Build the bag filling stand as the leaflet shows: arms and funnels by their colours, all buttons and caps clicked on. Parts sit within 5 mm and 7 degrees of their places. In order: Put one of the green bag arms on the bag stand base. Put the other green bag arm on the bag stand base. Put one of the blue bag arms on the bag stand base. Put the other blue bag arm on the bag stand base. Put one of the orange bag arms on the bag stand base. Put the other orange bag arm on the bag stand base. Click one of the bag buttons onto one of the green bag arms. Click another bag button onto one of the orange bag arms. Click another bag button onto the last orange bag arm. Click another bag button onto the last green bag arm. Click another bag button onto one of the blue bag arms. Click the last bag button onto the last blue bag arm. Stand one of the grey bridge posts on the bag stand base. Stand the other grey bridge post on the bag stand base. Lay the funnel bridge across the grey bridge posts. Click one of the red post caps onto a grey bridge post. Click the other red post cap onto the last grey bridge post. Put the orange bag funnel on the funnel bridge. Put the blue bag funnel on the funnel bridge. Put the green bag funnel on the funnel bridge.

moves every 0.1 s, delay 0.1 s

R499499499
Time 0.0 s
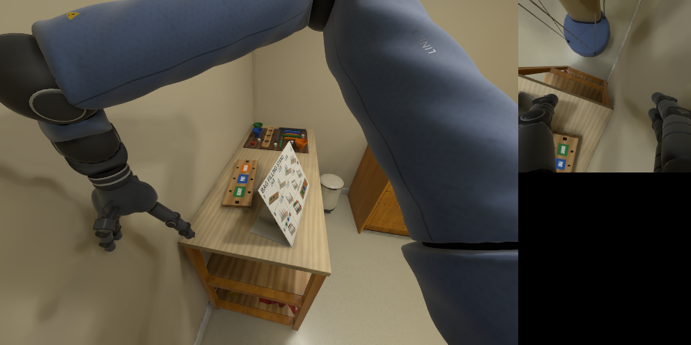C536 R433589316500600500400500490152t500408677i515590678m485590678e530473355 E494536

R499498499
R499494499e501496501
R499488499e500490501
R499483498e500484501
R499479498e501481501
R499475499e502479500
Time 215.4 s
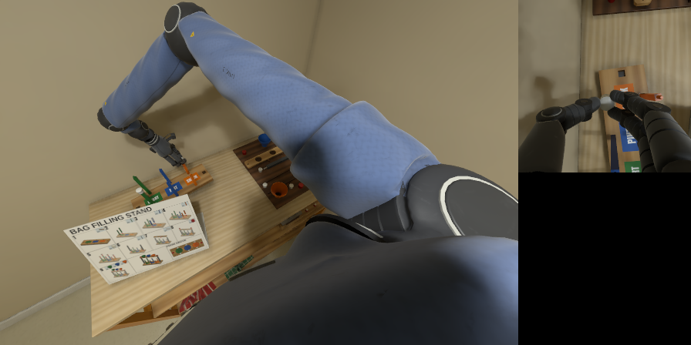C553 R395670411525594523545510411012t500482675i515518678m485516677e463527378 E469553

hold
hold
R500500498t500520491i500480491
R500501498
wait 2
R500503499
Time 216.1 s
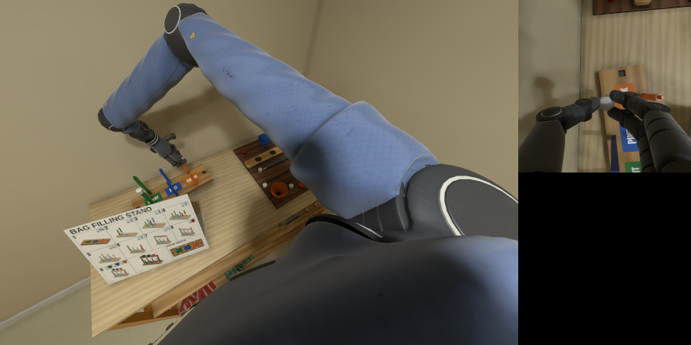C553 R395670411525594524545510411012t500482675i515517677m485516677e462528378 E469553

hold
R500503498
Rm500487495
hold
hold
R500505498
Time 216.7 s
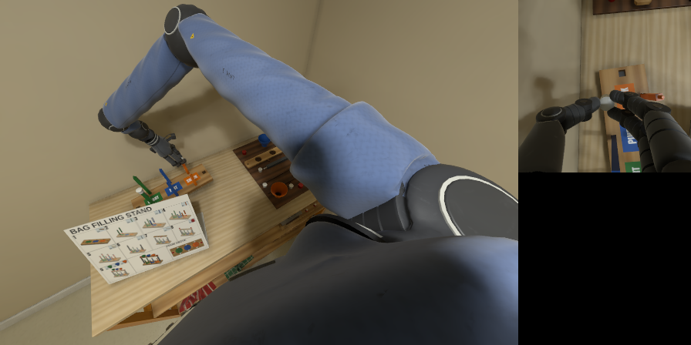C553 R394671411525594524545510411012t500482675i515517677m485515677e462528378 E469553

R500506498
hold
hold
R501507498
R501508498
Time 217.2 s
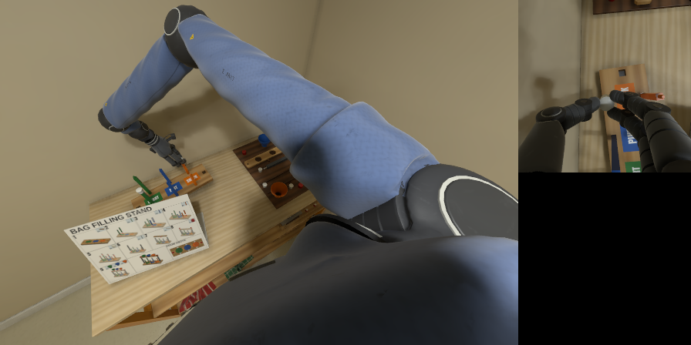C553 R394671412525594524545510411012t500482676i515517677m485515676e462528378 E469553

Rt500521490i500483493m500485494
hold
hold
R501508498
R501509498
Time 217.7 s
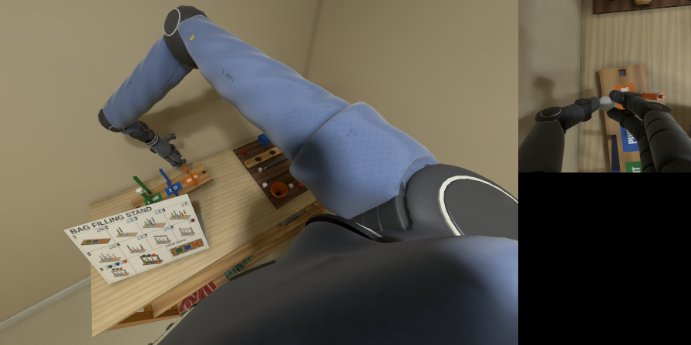C553 R394671412525594524545510411012t500482675i515517677m485515675e462529378 E469553

hold
hold
R500499499
hold
hold
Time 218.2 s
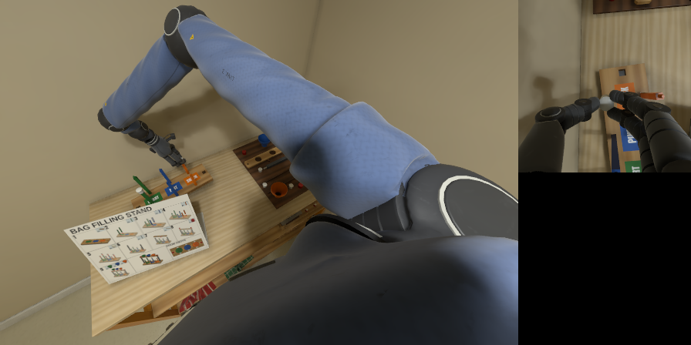C553 R394671412525594523545510411012t500482675i515517677m485515676e462528378 E469553

hold
hold
hold
R500500498
hold
R500498499
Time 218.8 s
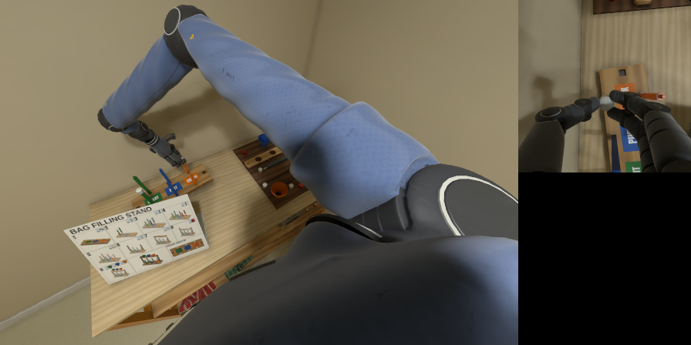C553 R394671411525594524545510411012t500482675i515517677m485515676e462528378 E469553

hold
R500499498
hold
R500499498
hold
Rt500520491i500484494
Rt500510497i500492498m500493498
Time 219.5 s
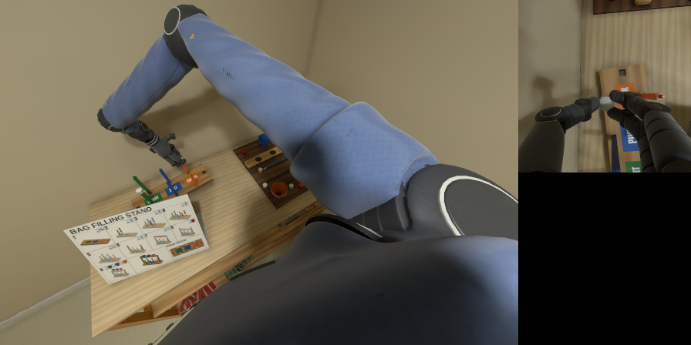C553 R394671411525594524545510411012t500482675i515517677m485515676e462528378 E469553

Rt500499500i500499500m500500501
Rt500498500i500501500m500502500
Rt500498500i500503500m500503500
Rt500497499i500504499m500504499
Rm500504500
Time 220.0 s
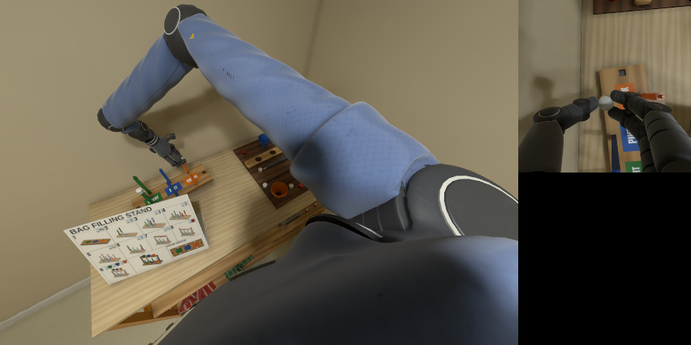C553 R394671411525594524545510411017t500478676i515519678m485517676e462528378 E469553

Ri500503500
Rt500498501i500503501m500503501
R501501498499500501500t500498501m500504501
R502505498497500503500t500498501i500502500m500504501
R503503498493499507500m500503501e524508519
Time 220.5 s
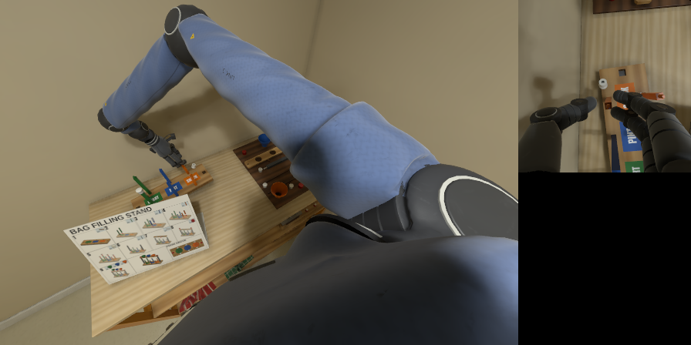C553 R394671411525594523545510411025t500475676i515524678m485522677e463528378 E469553

R503497498490499510500t500499501i500501500e540510529
R503491500489499511500
R503490500489499512500t500499500
R501491498490500511500
R500493498492500508500
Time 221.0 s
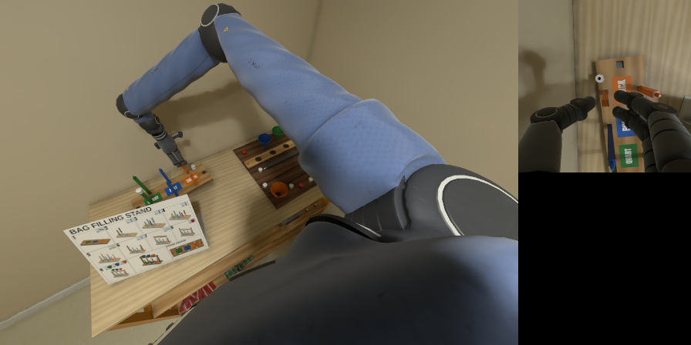C553 R395670410509599508546503411029t500474677i515525678m485525678e482529390 E469553

R499495498495500504500
R499497499498500502500
hold
hold
Rt500504500i500496500m500496500
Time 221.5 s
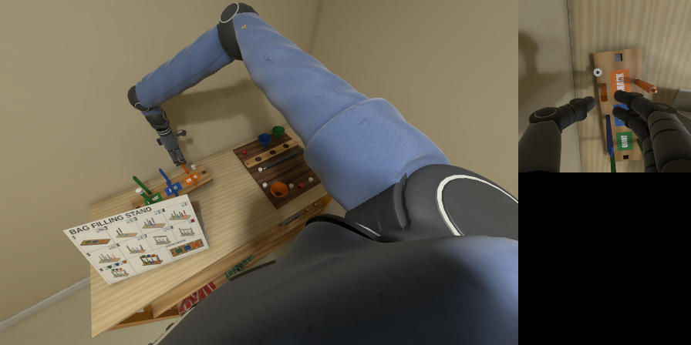C553 R395669410501600500546500411029t500473676i515525678m485525678e490530395 E469553

hold
Rt500504500i500496500m500496500
Rt500504500i500496500m500496500
Rt500504500i500496500m500496500
Rt500504500i500496500m500496500
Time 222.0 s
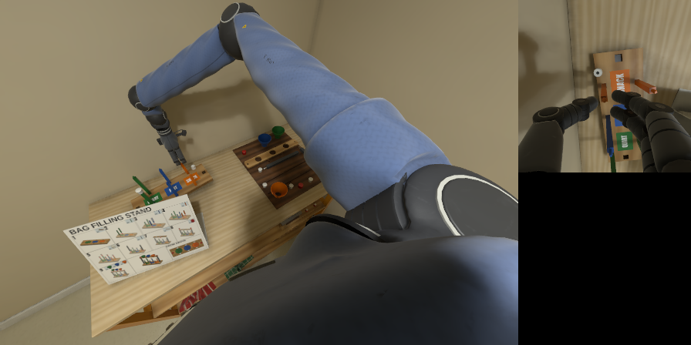C553 R395669410501600500546500411020t500478676i515520678m485520678e490530395 E469553

Rt500504500i500496500m500496500
Rt500504500i500496500m500496500
Rt500504500i500496500m500496500
Rt500504500i500496500m500496500
Rt500504500i500495500m500496500
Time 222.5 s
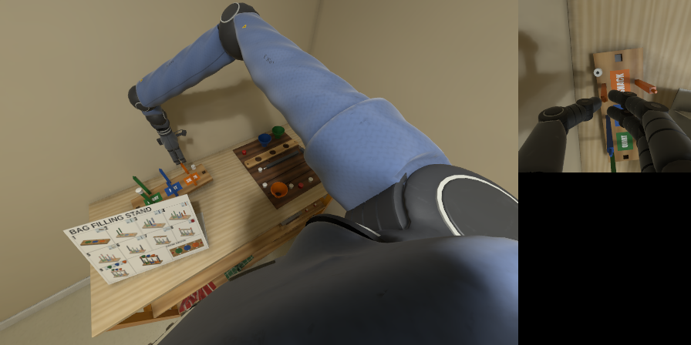C553 R395669410501600500546500411008t500484676i515514678m485514678e490530395 E469553

Rt500504500i500495500m500496500
Rt500504500i500495500m500496500
Rt500504500i500496500m500496500
Rt500505498i500496498m500496498
Rt500513494i500490496m500490496
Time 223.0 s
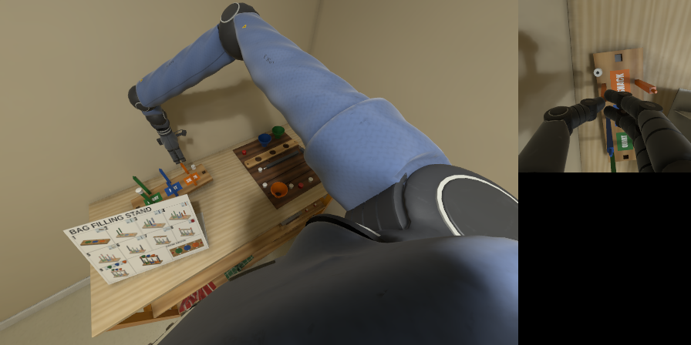C553 R395669410501600500546500411000t500491676i515507678m485508678e490530395 E469553

Rt500520489i500484492m500484492
Rt500517491i500486494m500486494
Rt500510495i500491496m500492497
R500500498t500504498i500497499m500497499
R500502498t500498501i500501501m500502501
R499504498t500498501i500502501m500502501
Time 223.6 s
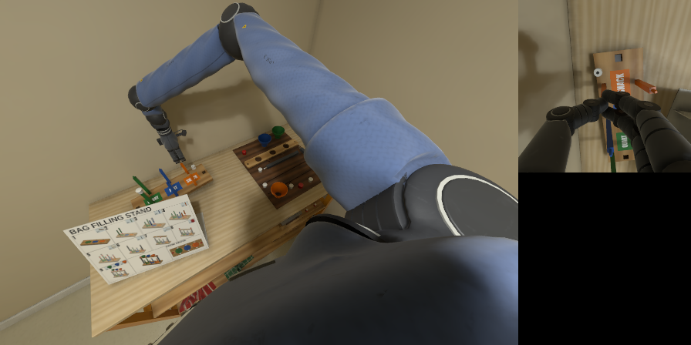C553 R395669410501600500546500411000t500494675i515504677m485505676e490530395 E469553

R499505498i500501500
R499504498
hold
R500500498
hold
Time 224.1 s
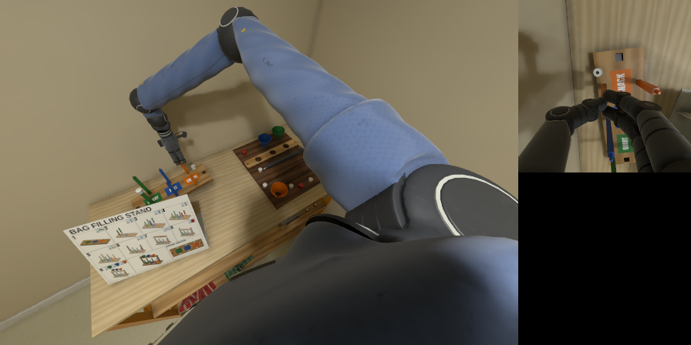C553 R395671410501600500546500411000t500493675i515506677m485506677e489532395 E469553

Rt500501500i500499500
hold
R499501499
R499503499m500499500
R500503498
R500501498
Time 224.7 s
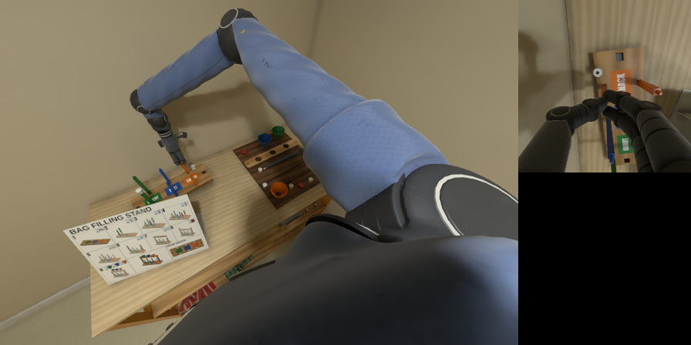C553 R395673410501600500546500411000t500493676i515506678m485507677e489533395 E469553

hold
hold
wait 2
R500500499
R500502499
R500503498t500502499i500498499
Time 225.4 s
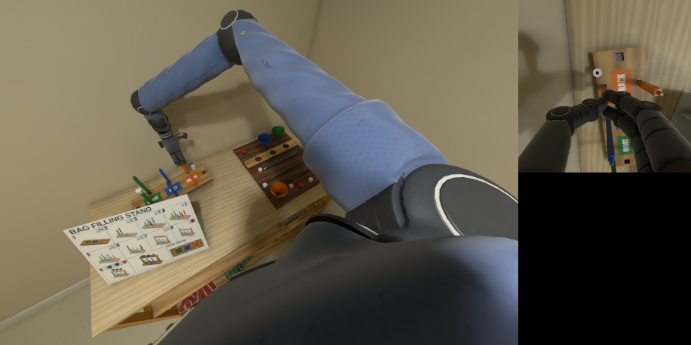C553 R395673410501600500546500411000t500493676i515506678m485506678e489533395 E469553

R500502498t500505498i500495498m500496498
Rt500502499i500497499m500498499
hold
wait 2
R500504498
R500506498
